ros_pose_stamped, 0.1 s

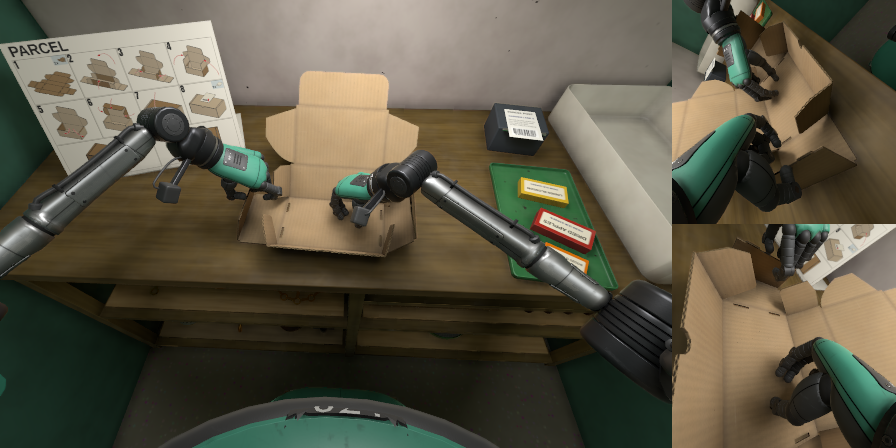R 494 -4 18, 1 0 -100, 63 78 0, 26, tips 13 25 125, 23 66 125, 6 66 125, -10 40 66, -22 39 59. L 500 199 64, 21 11 -97, -7 99 10, 16, tips 19 -28 102, 16 -74 108, 6 -44 74, -10 -40 66, -22 -39 60. Base. Head 3 50. Camera 103 1 541, 58 4 -81, 6 -100 -1
right_pose: {position: {x: 0.4937, y: -0.0040, z: 0.0178}, orientation: {x: 0.332, y: 0.943, z: 0.001, w: 0.004}}
right_gripper: {position: 0.0263}
right_thumb: {thumb_x: 0.0132, thumb_y: 0.0250, thumb_z: 0.1245}
right_index: {index_x: 0.0234, index_y: 0.0663, index_z: 0.1248}
right_middle: {middle_x: 0.0061, middle_y: 0.0663, middle_z: 0.1250}
right_ring: {ring_x: -0.0099, ring_y: 0.0402, ring_z: 0.0661}
right_little: {little_x: -0.0216, little_y: 0.0391, little_z: 0.0595}
left_pose: {position: {x: 0.5001, y: 0.1989, z: 0.0643}, orientation: {x: -0.029, y: 0.992, z: 0.055, w: 0.107}}
left_gripper: {position: 0.0159}
left_thumb: {thumb_x: 0.0195, thumb_y: -0.0281, thumb_z: 0.1021}
left_index: {index_x: 0.0164, index_y: -0.0742, index_z: 0.1076}
left_middle: {middle_x: 0.0062, middle_y: -0.0438, middle_z: 0.0744}
left_ring: {ring_x: -0.0100, ring_y: -0.0403, ring_z: 0.0661}
left_little: {little_x: -0.0215, little_y: -0.0388, little_z: 0.0596}
base: {forward: 0.0000, left: 0.0000, turn_left: 0.000}
head: {pan: 0.056, tilt: 0.879}

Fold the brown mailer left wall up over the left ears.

right_pose: {position: {x: 0.4931, y: -0.0025, z: 0.0072}, orientation: {x: 0.332, y: 0.943, z: 0.002, w: 0.001}}
right_gripper: {position: 0.0238}
right_thumb: {thumb_x: 0.0192, thumb_y: 0.0280, thumb_z: 0.1245}
right_index: {index_x: 0.0233, index_y: 0.0662, index_z: 0.1249}
right_middle: {middle_x: 0.0061, middle_y: 0.0671, middle_z: 0.1252}
right_ring: {ring_x: -0.0099, ring_y: 0.0403, ring_z: 0.0662}
right_little: {little_x: -0.0214, little_y: 0.0391, little_z: 0.0594}
left_pose: {position: {x: 0.5012, y: 0.2029, z: 0.0524}, orientation: {x: -0.029, y: 0.993, z: 0.050, w: 0.106}}
left_gripper: {position: 0.0244}
left_thumb: {thumb_x: 0.0195, thumb_y: -0.0191, thumb_z: 0.1061}
left_index: {index_x: 0.0167, index_y: -0.0740, index_z: 0.1076}
left_middle: {middle_x: 0.0062, middle_y: -0.0433, middle_z: 0.0744}
left_ring: {ring_x: -0.0096, ring_y: -0.0403, ring_z: 0.0662}
left_little: {little_x: -0.0213, little_y: -0.0388, little_z: 0.0596}
